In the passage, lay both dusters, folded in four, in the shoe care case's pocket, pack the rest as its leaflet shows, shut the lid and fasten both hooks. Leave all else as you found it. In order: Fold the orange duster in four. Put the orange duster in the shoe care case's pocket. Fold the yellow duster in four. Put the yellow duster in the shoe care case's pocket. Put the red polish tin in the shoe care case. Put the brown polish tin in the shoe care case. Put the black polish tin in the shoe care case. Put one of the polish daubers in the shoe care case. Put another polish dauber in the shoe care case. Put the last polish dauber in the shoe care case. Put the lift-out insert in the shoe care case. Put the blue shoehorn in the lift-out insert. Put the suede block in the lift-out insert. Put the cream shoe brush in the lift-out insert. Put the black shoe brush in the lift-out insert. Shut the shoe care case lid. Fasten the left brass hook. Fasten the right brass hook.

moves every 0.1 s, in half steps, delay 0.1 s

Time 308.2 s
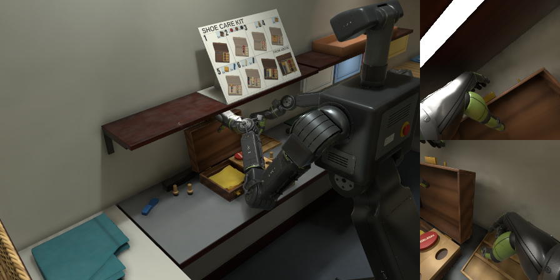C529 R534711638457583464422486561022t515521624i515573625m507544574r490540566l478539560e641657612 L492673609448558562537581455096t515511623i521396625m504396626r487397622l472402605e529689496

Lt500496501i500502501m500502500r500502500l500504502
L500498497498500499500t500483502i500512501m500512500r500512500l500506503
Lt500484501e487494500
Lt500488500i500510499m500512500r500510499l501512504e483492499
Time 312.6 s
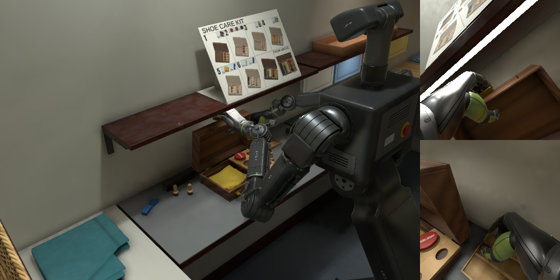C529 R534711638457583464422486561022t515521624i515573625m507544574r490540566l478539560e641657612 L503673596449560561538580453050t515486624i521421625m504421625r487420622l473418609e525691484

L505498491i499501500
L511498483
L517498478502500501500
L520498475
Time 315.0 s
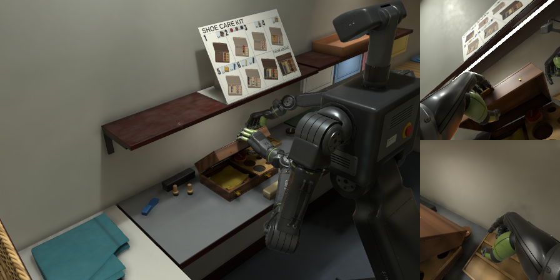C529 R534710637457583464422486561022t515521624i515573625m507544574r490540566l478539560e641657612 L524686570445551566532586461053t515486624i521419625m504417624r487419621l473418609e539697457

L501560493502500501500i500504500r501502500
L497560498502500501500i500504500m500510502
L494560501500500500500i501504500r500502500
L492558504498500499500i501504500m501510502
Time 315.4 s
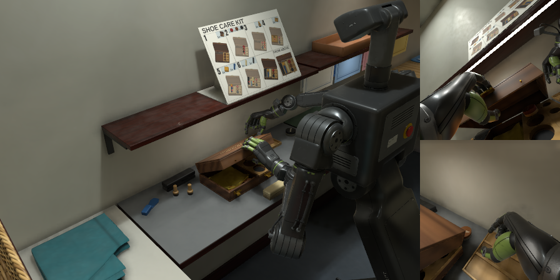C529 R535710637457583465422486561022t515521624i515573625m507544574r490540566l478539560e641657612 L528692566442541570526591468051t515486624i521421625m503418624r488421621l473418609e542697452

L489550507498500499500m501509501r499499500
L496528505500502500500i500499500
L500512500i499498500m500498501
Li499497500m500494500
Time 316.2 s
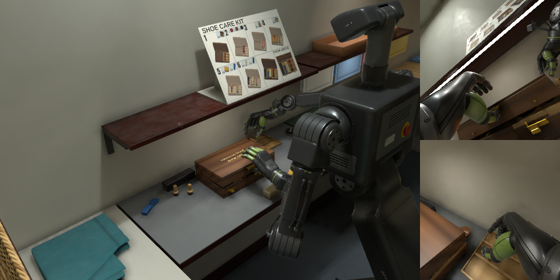C529 R534711638457583464422486561022t515521624i515573625m507544574r490540566l478539560e641657612 L527701567442541570525591468051t515487624i521421625m504422625r487421621l473418609e541697452

L501498496503500502500i500512500m500512500r500512500l500513500
L502498497506498505500i500512500m500510500r500512500l500511500
L504498495508500506500t500494500i500499500m500498500r500503500l500502500
L504496495508500506500t501487499i500499499m500497499
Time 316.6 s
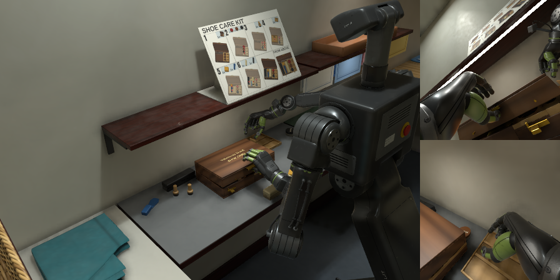C529 R534711638457583464422486561022t515521624i515573625m507544574r490540566l478539560e641657612 L527701567440537571523593472036t515488624i521436626m504437625r487436621l472434609e541697452

L504496495509500507500t501479497i500502498m500498499
L504496495509500507500t501480497i500505498m500502499
L504496495508500506500t501482496i500509498m500507499r500504500l500504500
L504496495508500506500t501487497i500508499m500507499r500506500l500506500
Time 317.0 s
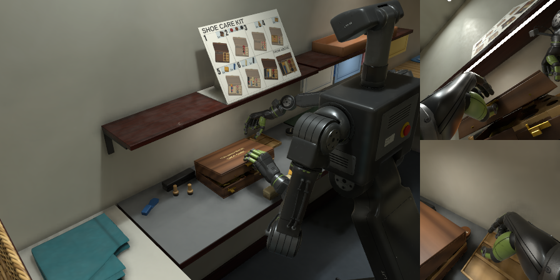C529 R534711638457583464422486561022t515521624i515573625m507544574r490540566l478539560e641657612 L528700566439529574518596478019t516471623i521438623m504435624r487434621l472432609e541697453

L504496495509500507500t501489497i500507499m500507499r500507500l500507500
L504496495509500507500t501492498i500505500m500505500r500506500l500506500
L504496495508500506500t501492498i500504500m500505500r500505500l500505500
L502496494506500505500t501492498i500505499m500504500r500504500l500504500
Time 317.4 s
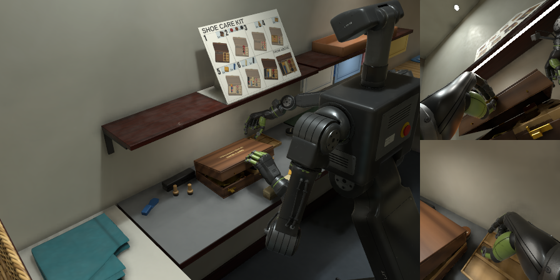C529 R534711638457583464422486561022t515521624i515573625m507544574r490540566l478539560e641657612 L528700565437521575513598484004t516463621i521445623m504443623r487442621l472440609e540697454

L501498496505500504500t501490497i500506498m500504499r500504500l500504500
Lt500492498i500505499m500503500r500504500l500504500
Lt500495499i500503500r501502499
Lt500498500i500502500m500501501r501502499
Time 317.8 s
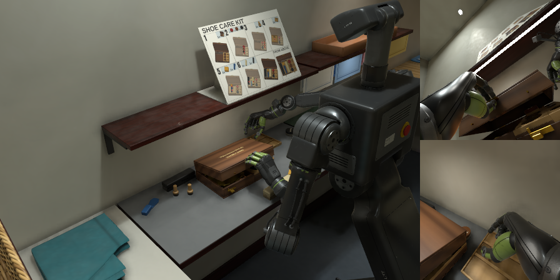C529 R534711638457583464422486561022t515521624i515573625m507544574r490540566l478539560e641657612 L528699565437517576511599487002t516464622i521446624m504446624r487446622l472446609e540697455

Lt499500500i499500500
Lt500499500r499500500
Lt500491497i499504499m500502499r499500500
Lt502482493i500508497m500504498r500501500
hold
Lt502482493i500510497m500506498r501502499l500503500
hold
Lt501482493i499510496m501506498l501503500
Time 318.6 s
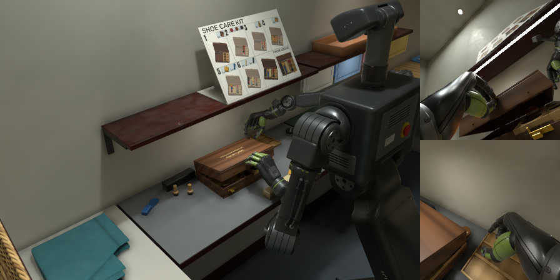C529 R534711638457583464422486561022t515521624i515573625m507544574r490540566l478539560e641657612 L528700565437517576511598487001t516463622i521447624m504447625r487446622l472447609e540697455

L501498498t502481493
L502498497r500501500
L504498495
L505498494
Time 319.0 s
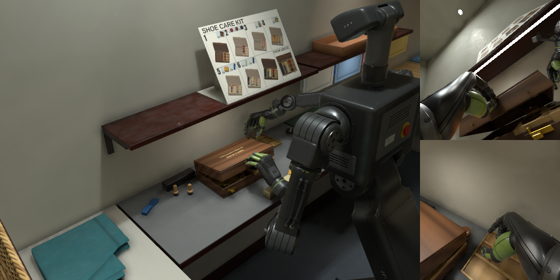C529 R534711638457583464422486561022t515521624i515573625m507544574r490540566l478539560e641657612 L528699565437517576511598487001t516463623i521448625m505447625r488446621l473450609e540697455

L509498492
L510496490
L513496490500498500500t502480492m500507497
L514496488
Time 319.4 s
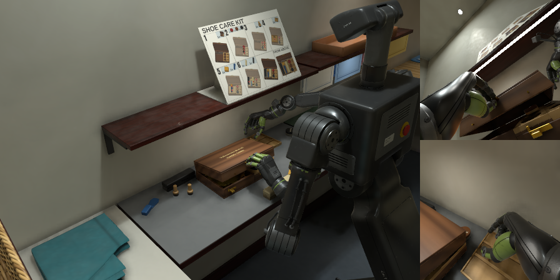C529 R534711638457583464422486561022t515521624i515573625m507544574r490540566l478539560e641657612 L529700564437518575511598486001t516463623i521448625m505447625r487446622l473450609e540697454

L514494488
L512494489
L512496489
L513496487
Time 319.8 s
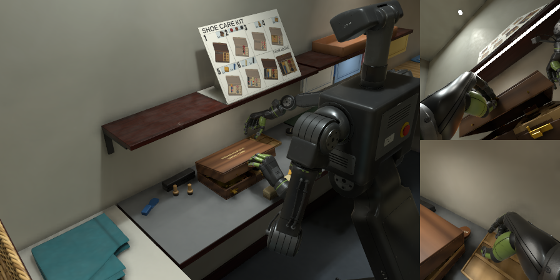C529 R534711638457583464422486561022t515521624i515573625m507544574r490540566l478539560e641657612 L531700563436518575511598486001t516463623i521448625m505447626r487447622l473450609e541697453

L513496487
L513496487502498501500
L513496490
L513496490
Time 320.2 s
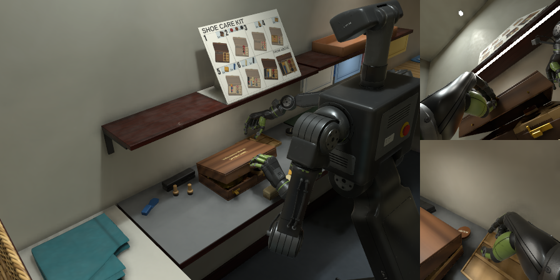C529 R534711638457583464422486561022t515521624i515573625m507544574r490540566l478539560e641657612 L532700562435517574511599487001t516463623i521448625m505447626r487447622l473450609e542697453

L510496490
L510496490
Li499509497m500507496r500500501
L509496492
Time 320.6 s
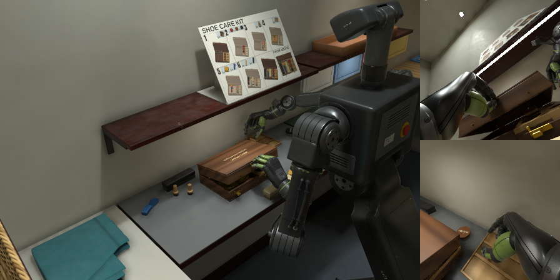C529 R534711638457583464422486561022t515521624i515573625m507544574r490540566l478539560e641657612 L533700561435517574511599487001t516464623i521448625m505447626r487447622l473450609e543697452

hold
Lr500502499
hold
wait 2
Re499504502 L505494494e500506497
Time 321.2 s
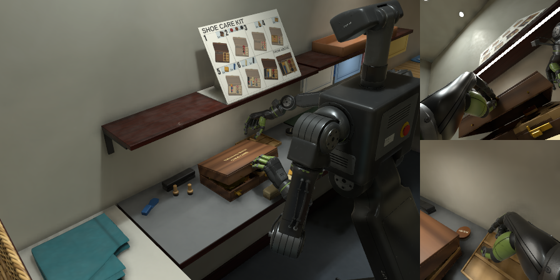C529 R534711638457583464422486561022t515521624i515573625m507544574r490540566l478539560e641657612 L534700560435517574511599487001t516463623i520448625m504447626r487447622l473450609e543697452

Re502508504 Le498514496
Re503512505 Lt502479491i500509496m500508495r500501500e498522496
R501492496e505514507 Le499528494
Re505516509 Le499532494
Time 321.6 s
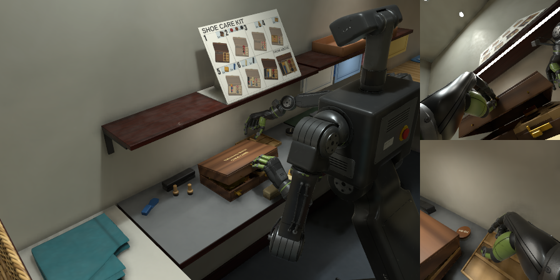C529 R534711638457583464422486561022t515521624i515573625m507544574r490540566l478539560e642658613 L534700560435517574511599487001t516463623i521448625m504447625r487447622l473450609e543700451

Re505518509 L504494495e499536494
Re504520508 Le499538494
R502498497e505520507 Le500538497
Re505518507 Le500534497
